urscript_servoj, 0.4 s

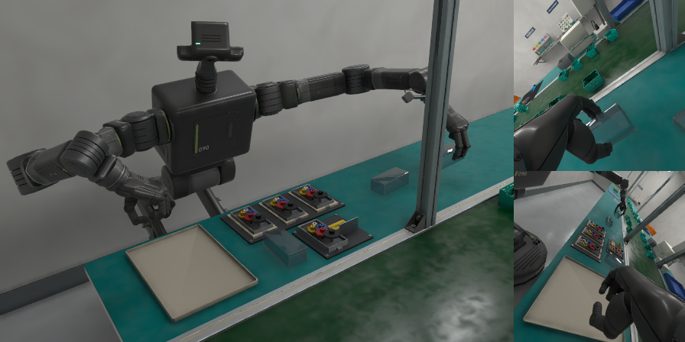R joints 111 72 -70 91 123 -91 -53, 499 -344 122, 0 0 -100, 17 98 0, 7, tips 18 31 107, 18 63 108, 6 43 74, -10 40 66, -21 39 60. L joints 123 78 -93 83 85 -64 10, 594 520 74, 0 0 -100, -100 -6 0, 46, tips 15 -16 124, 23 -77 125, 6 -76 125, -10 -40 59, -21 -40 53. Torso joints 91. Base. Camera 1400 -604 661, -78 46 -43, 54 84 -7
servoj([1.9401, 1.2480, -1.2269, 1.5924, 2.1415, -1.5856, -0.9326]) # right
rq_move(237) # right
set_thumb([0.018, 0.031, 0.107]) # right
set_index([0.018, 0.063, 0.108]) # right
set_middle([0.006, 0.043, 0.074]) # right
set_ring([-0.010, 0.040, 0.066]) # right
set_little([-0.021, 0.039, 0.060]) # right
servoj([2.1474, 1.3537, -1.6301, 1.4565, 1.4891, -1.1194, 0.1774]) # left
rq_move(133) # left
set_thumb([0.015, -0.016, 0.124]) # left
set_index([0.023, -0.077, 0.125]) # left
set_middle([0.006, -0.076, 0.125]) # left
set_ring([-0.010, -0.040, 0.059]) # left
set_little([-0.021, -0.040, 0.053]) # left
set_torso([0.091])
set_base([0.000, 0.000, 0.0000])

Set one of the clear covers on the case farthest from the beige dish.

servoj([1.9932, 1.2533, -1.2880, 1.5926, 2.1581, -1.5742, -0.9395]) # right
rq_move(238) # right
set_index([0.017, 0.062, 0.108]) # right
set_ring([-0.010, 0.040, 0.065]) # right
servoj([2.2225, 1.3775, -1.6579, 1.6128, 1.6211, -1.1467, 0.0211]) # left
rq_move(172) # left
set_thumb([0.018, -0.052, 0.114]) # left
set_index([0.022, -0.058, 0.121]) # left
set_middle([0.005, -0.058, 0.120]) # left
set_ring([-0.011, -0.042, 0.056]) # left
set_little([-0.021, -0.041, 0.051]) # left
set_torso([0.090])
set_base([0.000, 0.000, -0.0001])
